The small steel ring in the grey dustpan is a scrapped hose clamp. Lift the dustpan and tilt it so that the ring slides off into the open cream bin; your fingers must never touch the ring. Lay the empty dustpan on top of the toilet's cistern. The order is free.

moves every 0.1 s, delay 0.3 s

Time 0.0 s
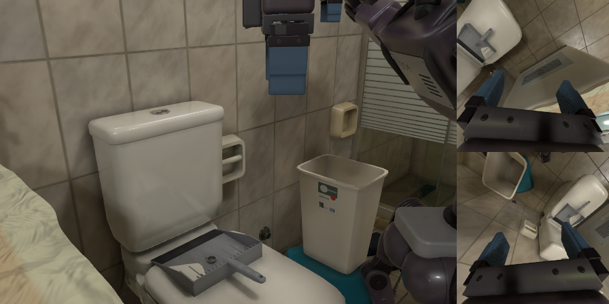C520 R578506546500600500494500400094e624494613 L517521362500600500494500400094e590482316

hold
R499503504499500500500
R498509510496499501500
R497520519492499503500
R495531527488498505500
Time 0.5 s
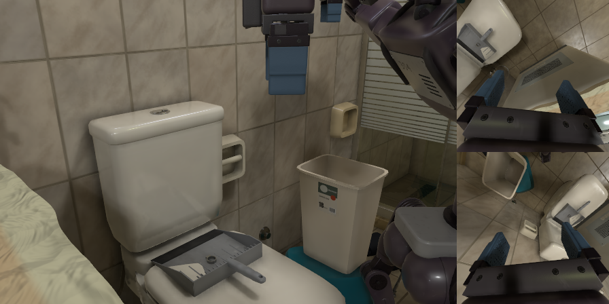C520 R578506547500600499494499400094e625494613 L517521362500600500494500400094e590482316

R493540530486499506500e555534497
R491545529485500507500e554533493
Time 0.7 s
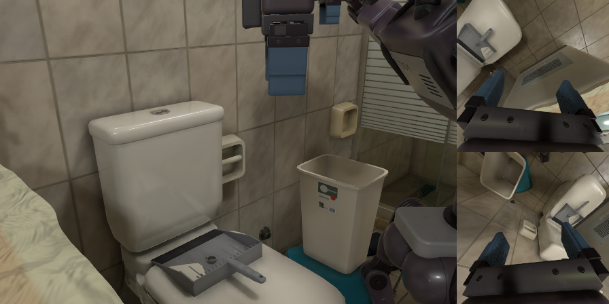C520 R578510550499600494495494400094e631498614 L517521361500600500494500400094e590482316

R490549524486501507500e547531491
R489552518486503508500e537530489
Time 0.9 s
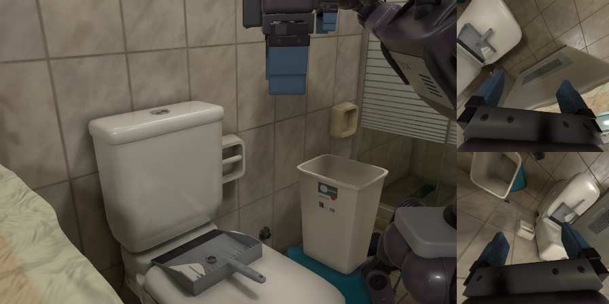C520 R576518557495599484496483401094e643505613 L517521362500600500494500400094e590482316

R487554511487504508500e530528490
R487555505487505508500e522525490
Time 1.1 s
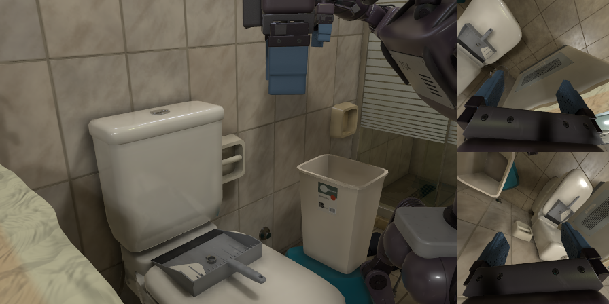C520 R574528562490596473497473404094e653512611 L517521361500600500494500400094e590482316

R487555498488506506500e514523493
R486555492490508505500e506520495
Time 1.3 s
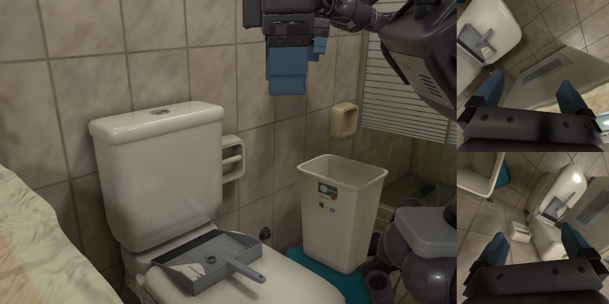C520 R571539564484592465496463407094e659518609 L517521362500600500494500400094e590482316

R484554485492508504500e498517499
R484552480493508503500e491513502
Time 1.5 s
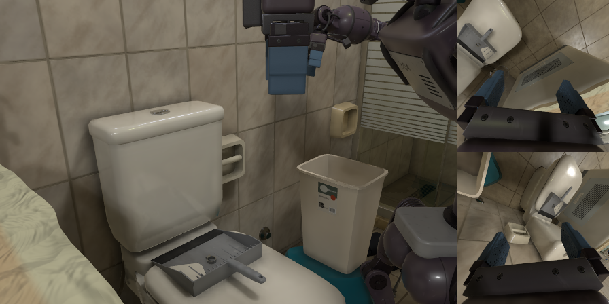C520 R569550564478588457494455411094e662522608 L517521362500600500494500400094e590482316

R483549475494509502500e484510506
R483548471495510501500e474509508
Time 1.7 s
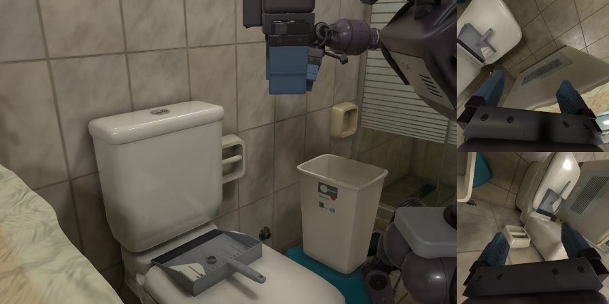C520 R566562562474584453490450414094e662526607 L517521362500600500494500400094e590482316

R481544466496509500500
R482540464497509498500
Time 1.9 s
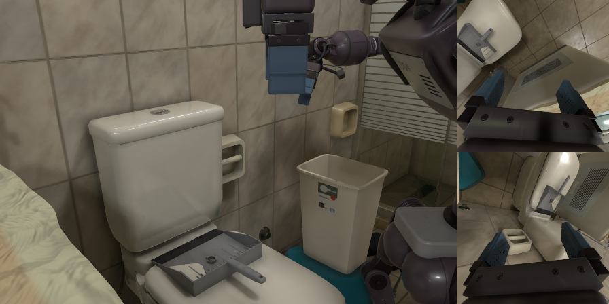C520 R563572557469582452485446417094e659528608 L517521362500600500494500400094e590482316

R482536464499508497500
R484531465500507496500e452521504
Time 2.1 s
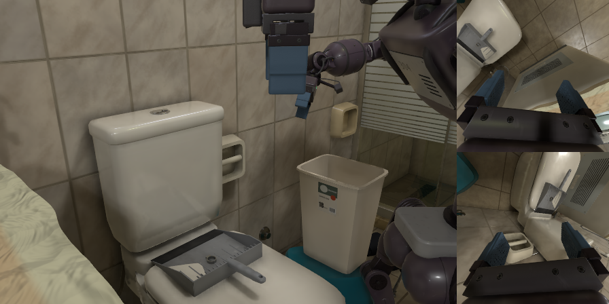C520 R559582551466581451480443420094e652530610 L517521362500600500494500400094e590482316

R484528466500507496500
R484526466501507496500e469556487
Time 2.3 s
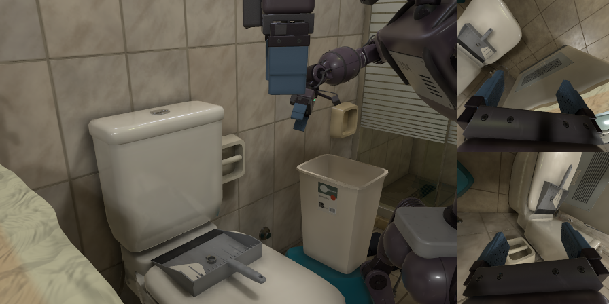C520 R555590543465581453474443422094e643534612 L517521362500600500494500400094e590482316

R483526463502508495500e471567478
R482526460503508494500e466567471
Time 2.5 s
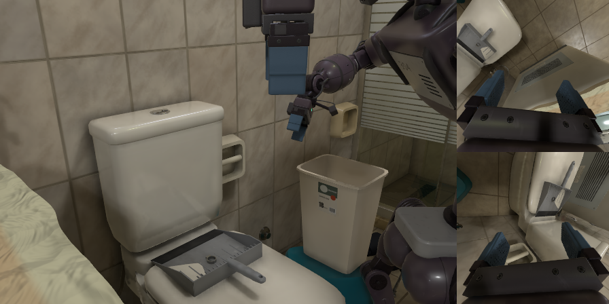C520 R552596537465582455469444423094e634540612 L517521362500600500494500400094e590482316

R481525456504508493500e460563465
R480526454504508492500e457560458
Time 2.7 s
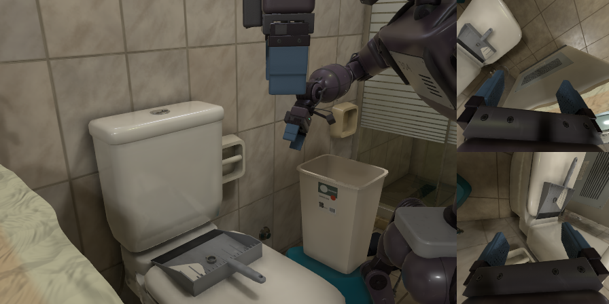C520 R549602529466584458463446424094e629554607 L517521362500600500494500400094e590482316

R478524453505507491500e455554453
R478522452505507491500
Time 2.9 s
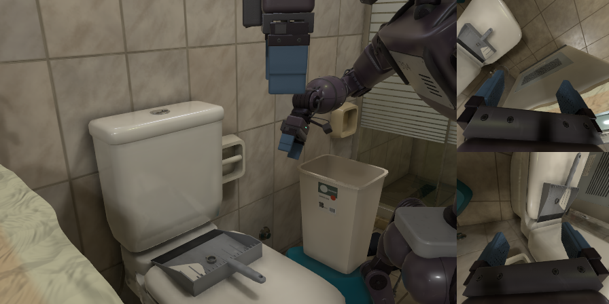C520 R545607521467587462456451425094e620568600 L517521361500600500494500400094e590482316

R478520451506507491500
R478520451507507491500
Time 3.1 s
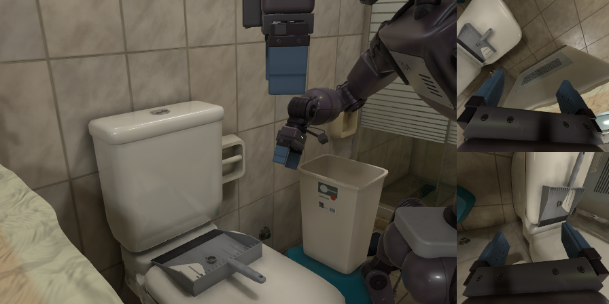C520 R540612511471590467449456426094e611579591 L517521362500600500494500400094e590482316

R478519452507507490500e456525444
R477518452507507490500e459520442
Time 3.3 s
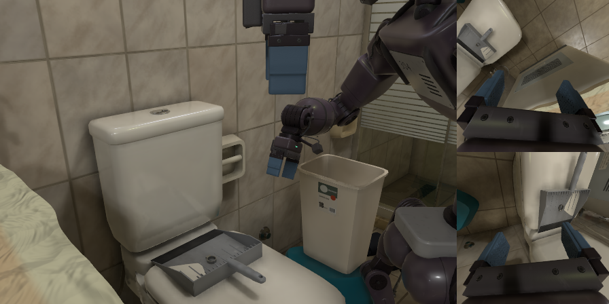C520 R536617501475593472443463427094e601587580 L517521362500600500494500400094e590482316

R476518452507506491500e458512443
R475517452507505491500e452499450
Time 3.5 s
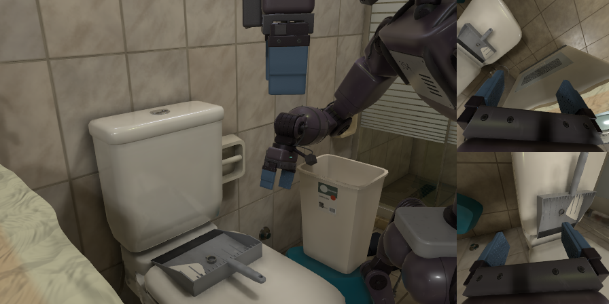C520 R531621491480596478437471428094e592593569 L517521362500600500494500400094e590482316

R475517452507505491500e448488455
R473517453507504492500e451484453
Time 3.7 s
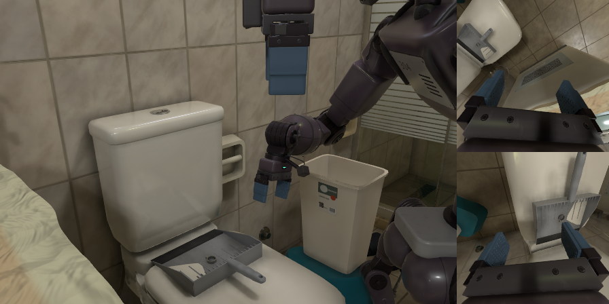C520 R526625481486598484432479430094e583596557 L517521362500600500494500400094e590482316

R472519455506503493500
R472519458505502494500
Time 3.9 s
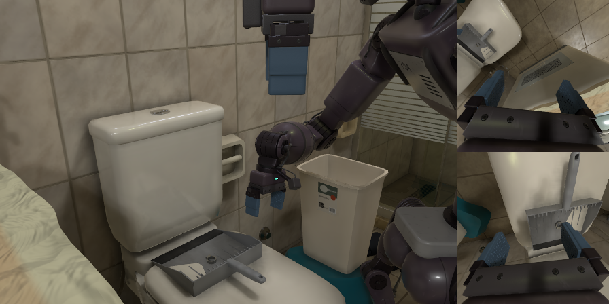C520 R520628472492599490428487432094e572593547 L517521362500600500494500400094e590482316

R472520462503501496500
R477517469502501497500
